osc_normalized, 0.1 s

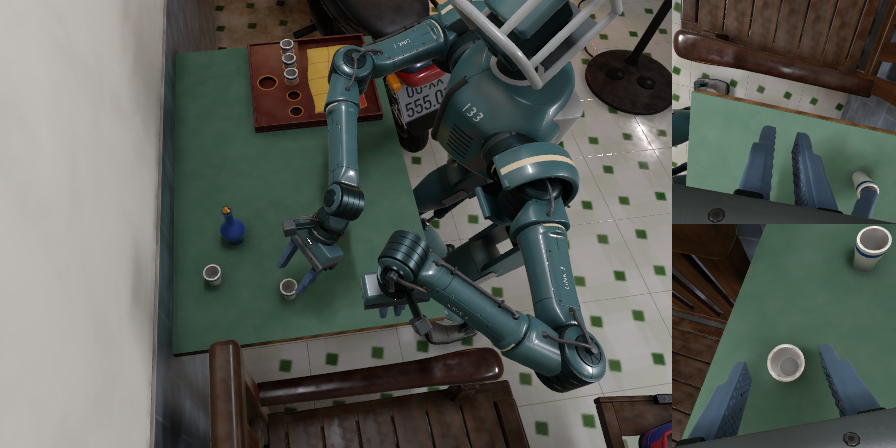R 501 246 82, 54 27 -80, 47 -88 1, 58. L 331 382 171, 0 1 -100, 100 0 0, 16. Base. Camera 487 718 1067, -8 -51 -86, -99 14 1

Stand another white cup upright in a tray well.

[0.009, 0.008, -0.032, 0.000, 0.000, 0.000, -0.06, 0.000, 0.000, 0.000, 0.000, 0.000, 0.000, 0.71, 0.000, 0.000, 0.000]
